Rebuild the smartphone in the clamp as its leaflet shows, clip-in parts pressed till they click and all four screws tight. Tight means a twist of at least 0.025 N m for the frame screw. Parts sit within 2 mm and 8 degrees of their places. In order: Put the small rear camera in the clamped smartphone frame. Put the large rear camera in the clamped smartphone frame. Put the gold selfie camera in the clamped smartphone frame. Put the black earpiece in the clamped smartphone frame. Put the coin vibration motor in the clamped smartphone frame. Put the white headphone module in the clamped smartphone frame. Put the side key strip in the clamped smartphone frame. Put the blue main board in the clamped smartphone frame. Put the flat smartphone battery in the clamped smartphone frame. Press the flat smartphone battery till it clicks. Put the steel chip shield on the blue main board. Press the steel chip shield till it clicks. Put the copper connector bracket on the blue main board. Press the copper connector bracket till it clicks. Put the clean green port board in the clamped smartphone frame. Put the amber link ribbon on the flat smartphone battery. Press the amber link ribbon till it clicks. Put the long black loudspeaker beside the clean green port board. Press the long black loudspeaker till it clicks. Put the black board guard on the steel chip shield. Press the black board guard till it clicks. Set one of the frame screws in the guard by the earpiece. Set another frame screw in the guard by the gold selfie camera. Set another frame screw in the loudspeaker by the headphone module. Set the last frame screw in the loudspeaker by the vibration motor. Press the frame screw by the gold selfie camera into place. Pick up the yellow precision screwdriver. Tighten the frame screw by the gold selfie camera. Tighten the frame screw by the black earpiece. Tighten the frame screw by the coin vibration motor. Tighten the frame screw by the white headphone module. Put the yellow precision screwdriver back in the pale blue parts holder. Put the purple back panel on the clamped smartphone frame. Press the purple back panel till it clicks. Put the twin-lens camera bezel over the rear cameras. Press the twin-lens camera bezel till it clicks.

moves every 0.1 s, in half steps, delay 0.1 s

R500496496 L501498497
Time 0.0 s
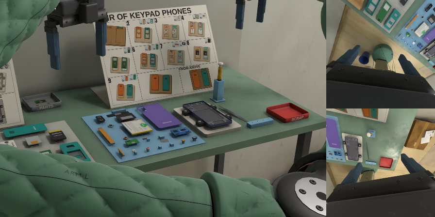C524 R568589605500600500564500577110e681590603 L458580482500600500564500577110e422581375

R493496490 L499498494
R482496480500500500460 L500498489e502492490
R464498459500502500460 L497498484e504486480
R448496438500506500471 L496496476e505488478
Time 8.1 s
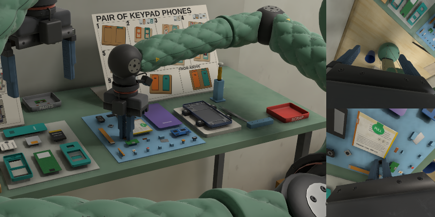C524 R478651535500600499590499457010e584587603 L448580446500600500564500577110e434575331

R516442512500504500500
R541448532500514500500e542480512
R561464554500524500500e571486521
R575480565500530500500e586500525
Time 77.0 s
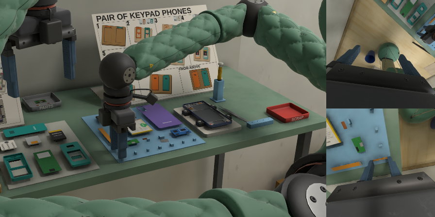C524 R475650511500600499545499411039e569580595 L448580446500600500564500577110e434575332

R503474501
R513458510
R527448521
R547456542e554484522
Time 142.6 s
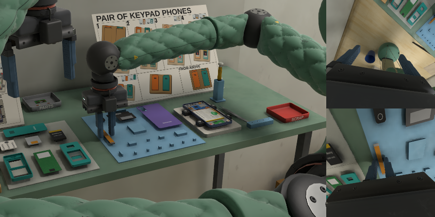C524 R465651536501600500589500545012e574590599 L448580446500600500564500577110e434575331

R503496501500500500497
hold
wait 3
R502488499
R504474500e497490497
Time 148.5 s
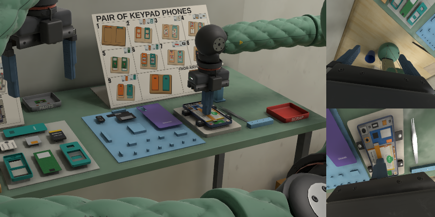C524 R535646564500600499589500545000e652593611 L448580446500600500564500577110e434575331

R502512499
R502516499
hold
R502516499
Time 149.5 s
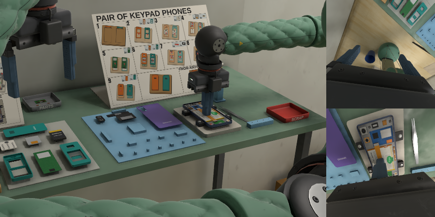C524 R535646564500600500589500545000e651594611 L448580446500600500564500577110e434575331

R460456503500500500540
R433462506500498500540e427474504
R408478510500500500540
R398490513500500500531
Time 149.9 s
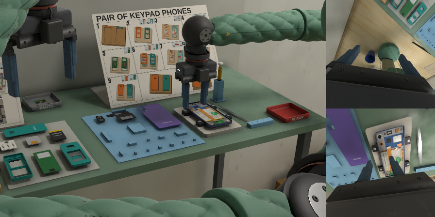C524 R517639567501600499589499546079e637589612 L448580446500600500564500577110e434575331

R396496514
R399498515e398494493
R398498513
R398498513
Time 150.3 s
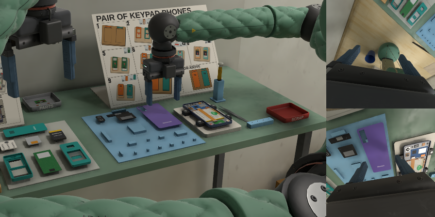C524 R494639570501600499589499546079e616587611 L448580446500600500564500577110e434575331

R399500515
R399504515
R405512514e407508478
R434524510e431512483
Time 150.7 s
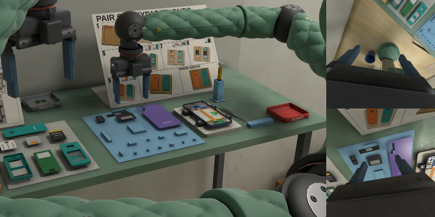C524 R475641573501600499589499546079e596588607 L448580446500600500564500577110e434575331

R461532506501498502500e453518488
R485530505
R497522503
R503514501
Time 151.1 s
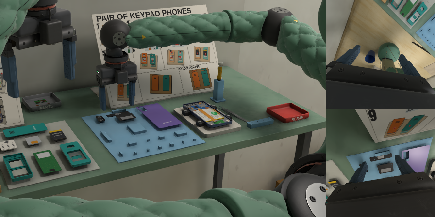C524 R469647574501600499589500547079e592590606 L448580446500600500564500577110e434575331

R502510499
hold
R502500499
hold
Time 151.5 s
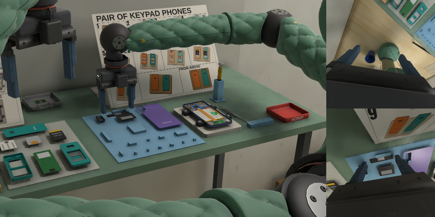C524 R469649574501600499588500547079e591591606 L448580446500600500564500577110e434575331

hold
hold
hold
R504498500
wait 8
R504504500
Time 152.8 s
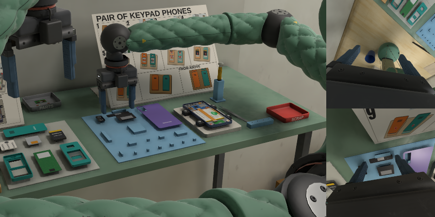C524 R469649574501600499588500547079e592591606 L448580446500600500564500577110e434575331

R504510500
R503510501
R502508499
R502506499501502502500
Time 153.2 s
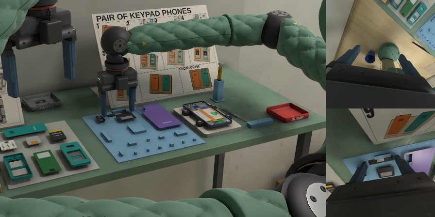C524 R469652574501600499589500547079e592592606 L448580446500600500564500577110e434575331

R503504501
R503500501500500500500
hold
hold
R503498501500500500489
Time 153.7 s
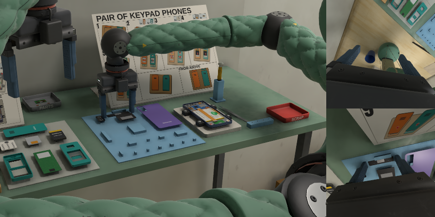C524 R469652574500600499589500546079e592593606 L448580446500600500564500577110e434575331

hold
hold
hold
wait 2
R504488500500500500497
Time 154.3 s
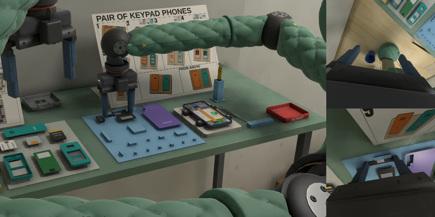C524 R469652574500600499589500546071e592593607 L448580446500600500564500577110e434575331

R504474500
R510452498
R523438492
R554446484e534478507
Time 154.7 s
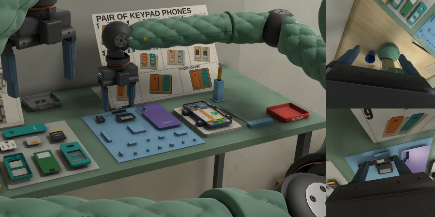C524 R473642573500600499589500546071e594589607 L448580446500600500564500577110e434575331

R586464477
R600482473
R601492472
R603498471e574502513
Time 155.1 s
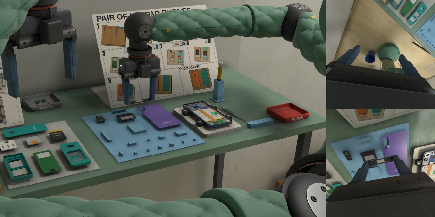C524 R494639567500600500589500546071e611587610 L449580446500600500564500577110e434575331

R601500472
R603498471
R601498472
R601498472
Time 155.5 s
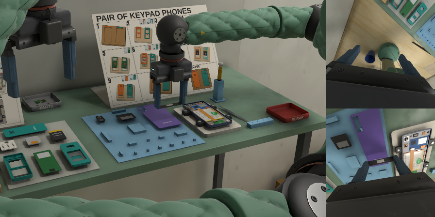C524 R516639560500600500589500546071e629588612 L448580446500600500564500577110e434575331

R603500471499502498500e577504501
R601502472
R595504473
R578510478
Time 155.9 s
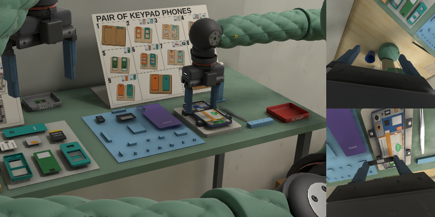C524 R535640555500600500589500545071e647590611 L449580446500600500564500577110e434575331

R557514485
R535516491
R519516494500500500500
R509512496
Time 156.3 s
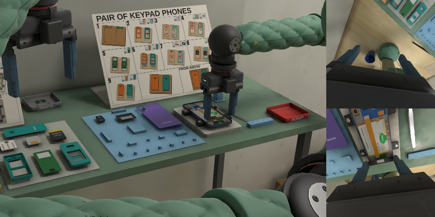C524 R544644552500600500589500545071e655593611 L448580446500600500564500577110e434575331

R505508498
hold
hold
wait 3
R499498498
